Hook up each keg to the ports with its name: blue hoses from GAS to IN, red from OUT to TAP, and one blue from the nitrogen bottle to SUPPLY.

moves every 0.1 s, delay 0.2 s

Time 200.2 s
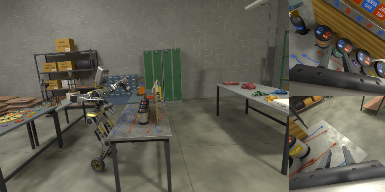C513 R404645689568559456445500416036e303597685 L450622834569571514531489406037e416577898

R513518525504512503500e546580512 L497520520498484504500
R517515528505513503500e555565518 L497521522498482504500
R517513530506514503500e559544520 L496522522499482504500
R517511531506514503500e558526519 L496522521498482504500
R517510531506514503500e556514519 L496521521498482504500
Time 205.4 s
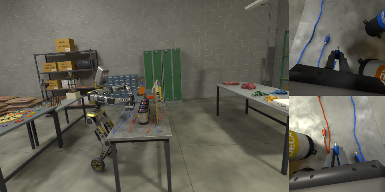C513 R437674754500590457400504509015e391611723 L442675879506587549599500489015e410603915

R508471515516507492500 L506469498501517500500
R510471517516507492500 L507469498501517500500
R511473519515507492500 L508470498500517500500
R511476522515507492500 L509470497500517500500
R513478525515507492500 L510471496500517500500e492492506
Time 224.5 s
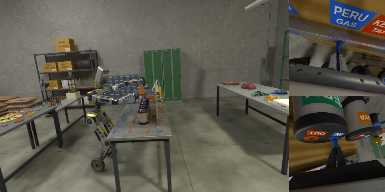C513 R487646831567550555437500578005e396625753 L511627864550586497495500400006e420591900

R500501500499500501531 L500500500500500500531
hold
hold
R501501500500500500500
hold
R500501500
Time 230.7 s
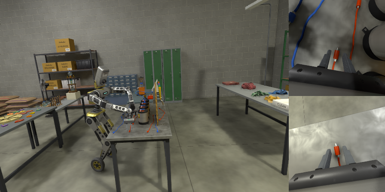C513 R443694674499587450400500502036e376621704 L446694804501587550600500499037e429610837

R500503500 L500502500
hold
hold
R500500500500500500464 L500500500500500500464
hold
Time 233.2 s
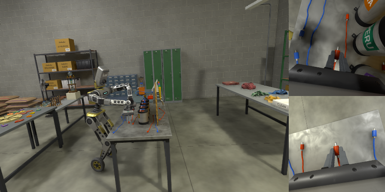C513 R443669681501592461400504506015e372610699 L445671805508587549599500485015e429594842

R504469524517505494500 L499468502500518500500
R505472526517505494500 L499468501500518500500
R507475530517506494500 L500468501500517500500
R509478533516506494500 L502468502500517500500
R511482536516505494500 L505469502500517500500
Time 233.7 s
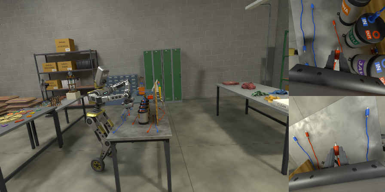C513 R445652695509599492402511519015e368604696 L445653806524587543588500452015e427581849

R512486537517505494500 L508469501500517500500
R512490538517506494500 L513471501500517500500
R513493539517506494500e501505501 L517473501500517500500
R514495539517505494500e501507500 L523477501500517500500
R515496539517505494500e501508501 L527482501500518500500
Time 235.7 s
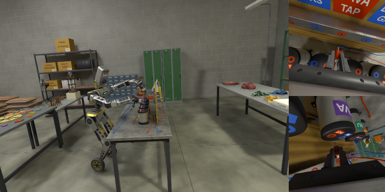C513 R484644774552550569420499560015e386623718 L504629807549587498496500400015e429584862

L502500500
hold
hold
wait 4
R497504496 L503495500500501500500
R494507493 L506491499
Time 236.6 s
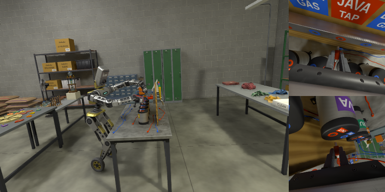C513 R486644774552550569420500560015e387623720 L506629806550587498496500400015e430585860

R495508494 L507492499
R498508497 L508496499
R499508499 L508499500
R500507499 L507500499
R500506500 L506500499
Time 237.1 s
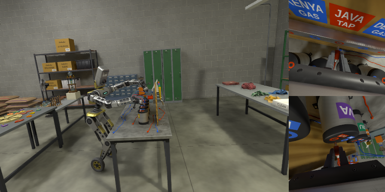C513 R484648772552550569420500560015e385625718 L509626806549587497495500400015e430585856

R500505500 L505500500
R500507500499500500500 L506500501
R500510500 L507500500500500499500
R500513500498500502500 L508500501
R499516500 L510500501500500498500
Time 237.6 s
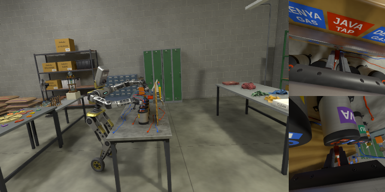C513 R484650772553550569420501561015e385627718 L512626806549587497495500400015e430587852

R499514500
R499514500498500503500
hold
hold
R502502500500500500500 L502502500500500500500
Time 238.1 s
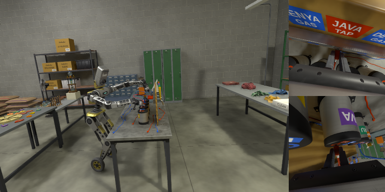C513 R484651772554550568421501561015e385627718 L513626806549587497495500400015e429587851

hold
hold
hold
R501501500500500500500 L501501500
hold
hold
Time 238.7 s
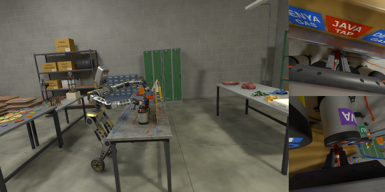C513 R484651772553550568421501561015e385627718 L513626806549587497495500400015e430587851

hold
R500500500
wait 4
R500500500500500500510 L500501500500500500510
R500500500500500500508 L500501500500500500508
hold
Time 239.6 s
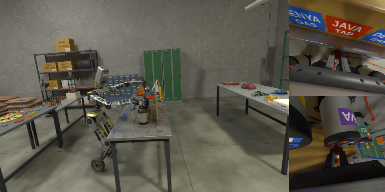C513 R484651772553550568421501561016e384627718 L513626806549587497495500400018e429587852

hold
R501501500500500501500
R501501501499500502500 L498501501500500499500
R500497502 L494501502
R500488502 L487502502
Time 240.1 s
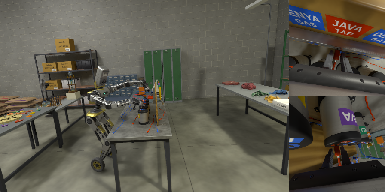C513 R484651772553551568421500561023e385627718 L513627806550587497495500400023e430587853

R501483502501500500500 L484502500
R502484502 L487501500500499501500
R501491501 L492501500
R500496500500500499500 L496501500
R500499500
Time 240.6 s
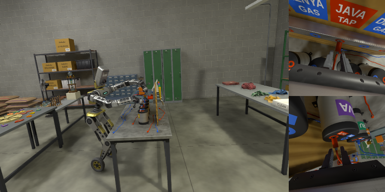C513 R485645773553551568421500561023e386624718 L507627806550587498496500400023e429584859

hold
R500500500500500500486 L500500500500501500486
R500500500
hold
L500500499
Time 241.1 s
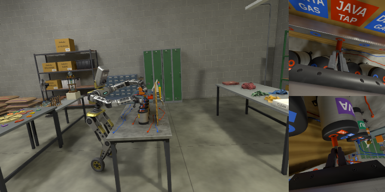C513 R485644773553550568421501561008e386624718 L506628807549587497495500400008e429584860

R500501500 L501500499
R500505500500500501500 L504500500
R500511500499500501500 L508500500500500499500
R499514500498500502500 L509500501499499498500
R499519499497499503500 L512500502499499497500
R500523499496499504500 L514502503500500497500
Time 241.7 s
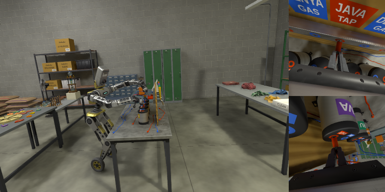C513 R484645773553550568421501561008e386624718 L507627806550587497495500400008e430585859

R500526498 L515503503500500497500
R500529498496500505500 L517504503500499497500
R500532498496500506500 L518505504500499497500
R500532499496500506500 L519504504500499496500
R499535498496500507500 L518504503
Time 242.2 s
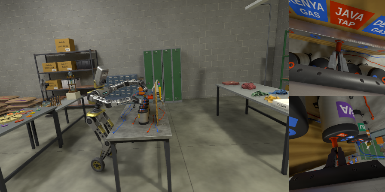C513 R484646773553551567421502561008e386624719 L508627806551586497495500400008e430585858

R500536498 L518504503
R500534499
R500525499498499505500 L513504502500499499500
R501514499500499503500 L507504500500499501500
R502509500500500502500 L504503500500499501500
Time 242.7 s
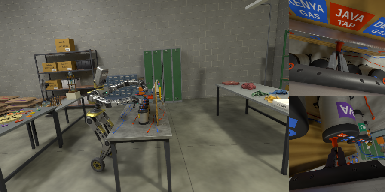C513 R484646773554551567421502561008e386624719 L508627807552585497495500400008e430586858

R501505500500500502503 L502502500500500500503
R501504500500500502503 L502501500500500499503
R501504500499500502497 L502501500500500499496
hold
R500504500
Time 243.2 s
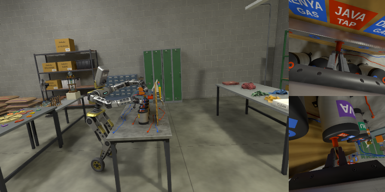C513 R485646773553549569421500561005e386625718 L508627806549587497495500400011e430585858

L502501500500499500497
hold
hold
hold
R500501500500500500500 L500501500
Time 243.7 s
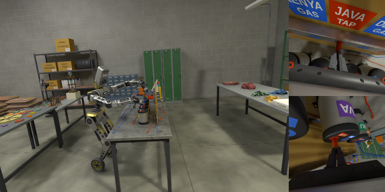C513 R485646773553550568421500561005e386624718 L508627806549587497495500400005e430585858

R500498501501500500500 L498501500500500500508
hold
hold
R500500500 L500501500
R500501500 L501501500
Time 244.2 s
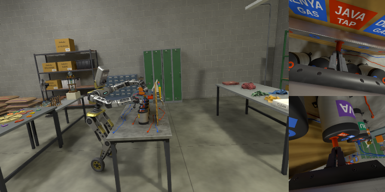C513 R485646773553550569421500561005e386625718 L508627806550587497495500400006e430585858

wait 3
R500501500
hold
hold
R500501500499500500531 L501501501500500500531
hold
hold
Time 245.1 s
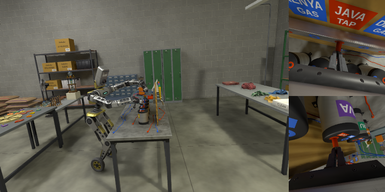C513 R485646773553550569421500561005e386625718 L508628806549587497495500400006e430585858

hold
R498500498 L498497499
R496498495 L496492500
R492497490 L493485501
R488495486 L489480502
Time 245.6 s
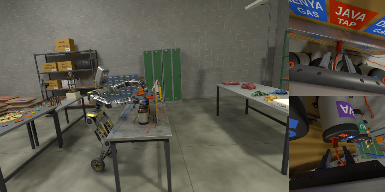C513 R484646772553550568421500561036e385625718 L508627806549587497495500400037e430585858

R484495483 L482477505
R479494481 L473479511
R472495480499499501500 L464484517500498500500
R465497481497499502500 L458491522500495500500
R462500481494498503500 L456497525500491500500
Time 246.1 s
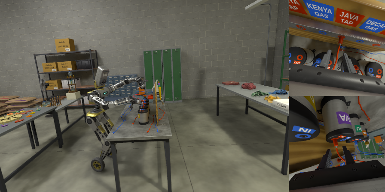C513 R474643762553551568421501561036e376625705 L495616811550587498496500400037e426577870

R464505480490497506500 L458499525500486501500e488488526
R469508479487497507500 L462499523500482501500
R473509479486497507500 L465499520500481501500
R475509478486497508500 L467500520501481501500
R477509477486497508500 L467500520501481501500
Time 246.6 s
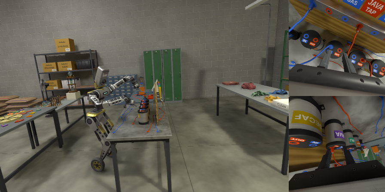C513 R455646750544568558418504557036e364619694 L473614823549587510523499403037e420571884

R478510475486497508500 L467500519500481500500
R479510475486497508500 L466501518500481500500
R479509475486497508500 L465504515500481501500e494492504
R480509474487497507500 L464507512500481501500e494490500
R480510474487497507500 L464509509501482500500e492486496
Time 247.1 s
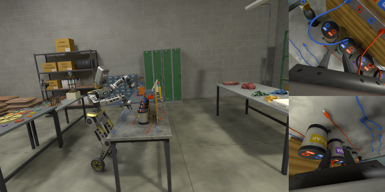C513 R444651738532585541415507551036e360615691 L456614832543587526552499415037e417569888

R480510473486497508500 L465513506501482501500e493487492
R480509473486497508500 L467516501500481501500e498491488
R480509473486497507500 L469520496500481500500
R481509473486497507500 L471523492500481500500
R481509474486497508500 L474525488500482501500
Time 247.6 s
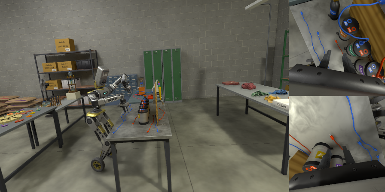C513 R432656721517597516410508544036e355610688 L435622834530587540581500441037e414562883

R481509473486497508500 L477526486500482501500
R480509473486497507500 L480526484499481500500
R480508473486497507500 L481526482499481500500
R480507473486497507500 L482527481500482500500e507507468
R480508473486497508500 L483527480500482500500e506509469
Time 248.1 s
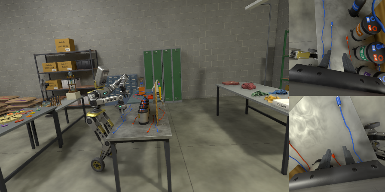C513 R422661706503599490407507536036e352609687 L422637826513587548596500473037e420564867

R481508473486498508500 L483527480500482500500e507514472
R481507473486498507500 L483528481499482500500e509519476
R480508473486497507500 L483528481499481500500
R479511471487497507500 L482531479500482500500
R477515469489498506500 L481536476500485500500
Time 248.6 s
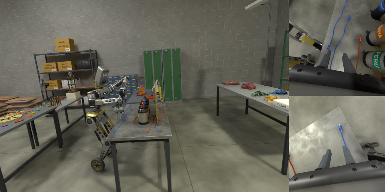C513 R411665691491593463405503530036e349609686 L413652815496587550600500509037e424573852

R478518469492498504500 L481539476500489500500
R481520474496499502500 L483540479499494500500
R485521480 L487538484
R490522487e491501498 L492533489
R494520492 L495526493
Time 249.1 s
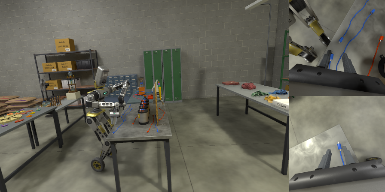C513 R400675676486587452404500528036e340611683 L404673803487586548597500526037e425587836

R498515497 L498520497
R499510500 L499513499
R500504500 L500506500
R500501500
hold
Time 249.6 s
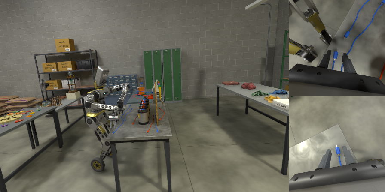C513 R399683674486586452404500528036e340612683 L402683801487587548597500526037e425593832

hold
hold
hold
L500499500
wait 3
R500507500 L501507499
R501515500 L501515499501499500500
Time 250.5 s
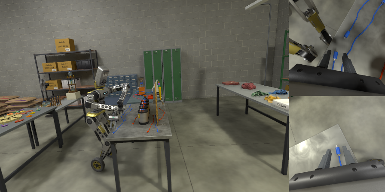C513 R399683674486587452404500528036e340612683 L402682801487587548597500526037e425593832

R501519499 L500519499
R501519500 L500520499500499500500
R500517500500500501500 L500517500
R500514500 L500514500
R500510500 L500510500
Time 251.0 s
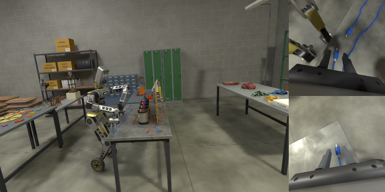C513 R399690673486586452404500528036e342615684 L403690801486586549596500527037e425599829

R500507500 L500507500e498503495
hold
R500501500
hold
R500500500500500499464 L500500500500500500464
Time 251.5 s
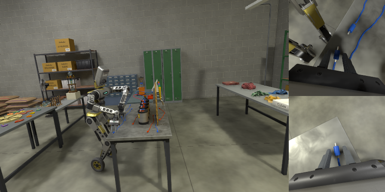C513 R399695673486586452404499528036e343617685 L403695801486586549596500527037e425602828

hold
hold
hold
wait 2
R500494500 L500493500
R500488500 L501485500
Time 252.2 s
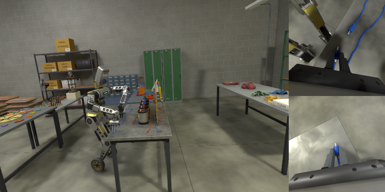C513 R399695673486587452404500528015e343617685 L403695801486586548596500527015e425602828

R501483501 L501477500
R501480502 L501471500
R502475503 L502463499500501500500
R503471505501500500500 L503456499500503500500
R505466508504501499500 L505452499499507499500
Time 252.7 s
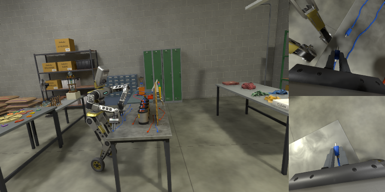C513 R399688674487587452404500528015e342614684 L403686801487587548596500527015e425595830

R506464511507501497500 L506451499499511498500
R507465512510502495500 L506455499499515497500
R507467512512503494500 L506459499498517497500e490471508
R508470513513503494500 L507461499498518497500e490473510
R509471513513503493500 L507462498498518497500e491476511
